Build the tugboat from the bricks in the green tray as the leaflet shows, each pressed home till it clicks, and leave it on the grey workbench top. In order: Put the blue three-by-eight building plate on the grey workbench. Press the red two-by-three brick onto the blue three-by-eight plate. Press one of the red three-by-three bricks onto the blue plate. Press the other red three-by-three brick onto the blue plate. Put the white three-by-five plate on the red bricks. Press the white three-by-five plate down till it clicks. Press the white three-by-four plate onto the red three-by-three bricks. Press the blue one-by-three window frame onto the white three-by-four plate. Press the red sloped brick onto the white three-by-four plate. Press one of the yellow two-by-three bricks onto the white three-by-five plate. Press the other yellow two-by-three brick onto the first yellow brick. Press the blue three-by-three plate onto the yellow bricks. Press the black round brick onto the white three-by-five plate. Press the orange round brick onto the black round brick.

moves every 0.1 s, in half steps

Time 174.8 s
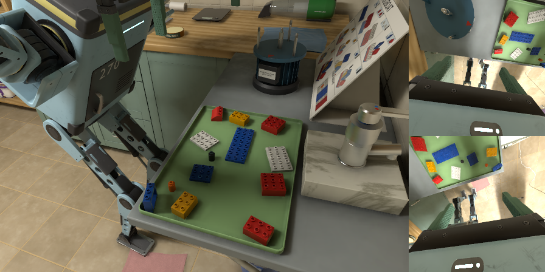C539 R474545369500600499459500409110e411521336 L526547446500600500460500409110e514513520

R500500500500500500495
R504506502500502500500 L503500506
R510514503500504500486 L508500517
R523530508500514500500 L516500537
R537546512500530500476 L526500558
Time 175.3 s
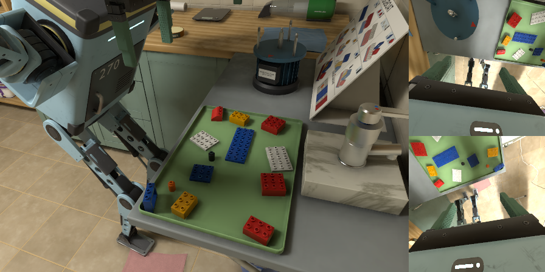C539 R477549370501600499452500412093e413521336 L528547452500600500459500409110e514514523

R550564517500544500500 L534500579
R560576518500550500490 L540500594e500516576
R564582519500552500500 L545500600e494516579
R564582519500554500490 L545500600e494520575
R564582519500554498500 L540500592e493522565
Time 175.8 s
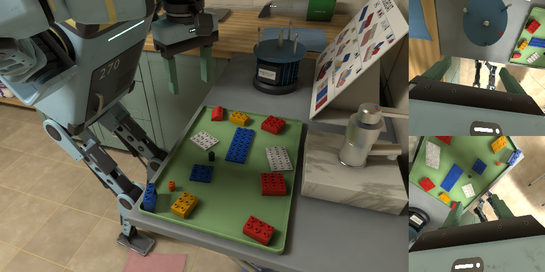C539 R494570375500600499417499445066e425524339 L540547478500600499460499409110e514519543

R566584519500554498494e555512522 L535500581e492520555
R566584519500554500500 L527500562e494516539
R564582519500554498500 L516500541e495510525
R562586520500554498500 L510502519
R560586518500554498500 L505500506
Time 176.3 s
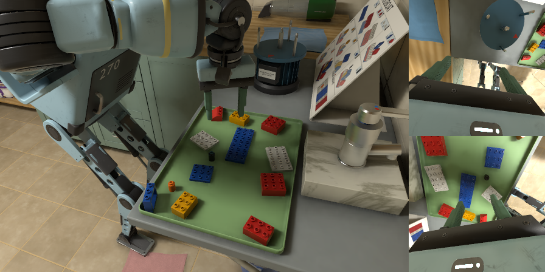C539 R511594380500600499400499493060e442530346 L545548490500600500460500409110e513523553

R554582514500554498500 L500498500
R543574512502552498500e545528525
R529558509502544500500
R515538505500530500500
R506520501500516498500
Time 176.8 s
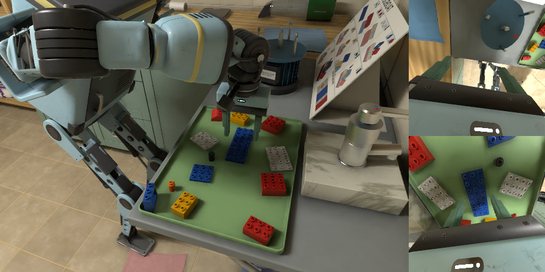C539 R520610383499600500405499531060e452537351 L545547490500600500460500408110e513523553

hold
hold
R500500500
R500506502
R498514502
R498524502
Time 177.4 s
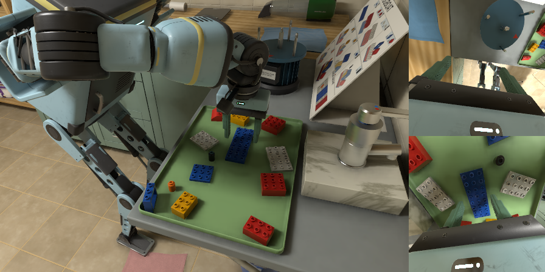C539 R520611383500600500405500532060e452538351 L545547490500600500460500408110e513523553

R498528502
R498524502
R500516502
R500508502
hold
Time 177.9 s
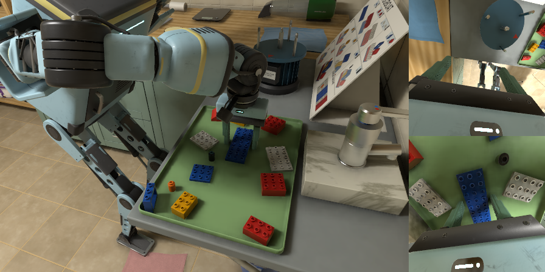C539 R520617384500600500405500532060e453540351 L545547490500600500460500408110e513523553

hold
R500500500500500500460
R500500500500500500460
R500500500500500500460
R500500500500500500490
R500500500500500500490
R500500500500500500490
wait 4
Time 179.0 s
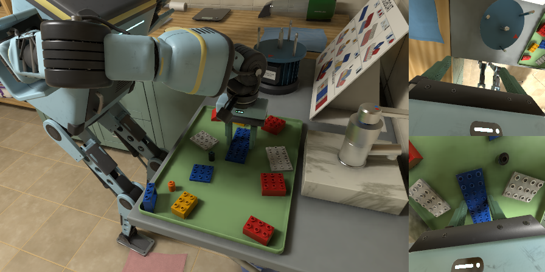C539 R520617384500600500405500532047e453540351 L545547490500600500460500408110e513523553

R500490500
R500476500
R500460502500498500500
R499452510500494500500e497472508
R500456536500482500500
